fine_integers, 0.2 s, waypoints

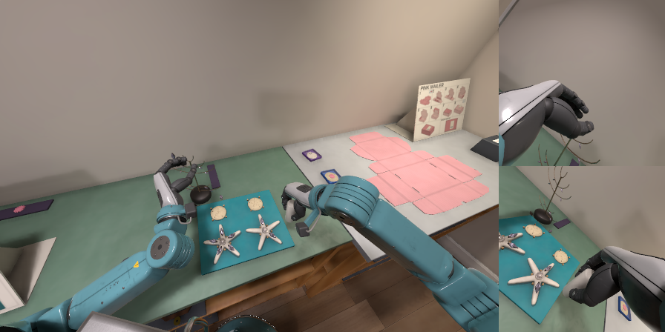R 433 -60 134, 1 2 -100, 87 50 2, 21, tips 15 27 124, 21 64 126, 4 63 124. L 460 245 246, 98 -19 -9, -20 -93 -30, 18, tips 15 -31 124, 21 -63 125, 4 -64 125. Base. Head 10 44. Camera 155 14 571, 71 13 -70, 18 -98 0
43335,-6027,13383,-15727,-27135,-406,2073,1511,2745,12437,2087,6380,12601,429,6256,12445,46040,24538,24634,-21889,5532,-20656,1776,1496,-3051,12445,2078,-6304,12497,374,-6351,12510,0,0,0,1761,7690

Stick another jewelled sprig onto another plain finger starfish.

40478,-2002,12957,-15663,-27040,-825,590,1627,3461,12303,2040,5777,12450,391,6170,12465,45558,28689,22966,-21706,1442,-21218,1827,1505,-3053,12444,2075,-6306,12495,377,-6336,12512,-7,8,-1,1768,7690
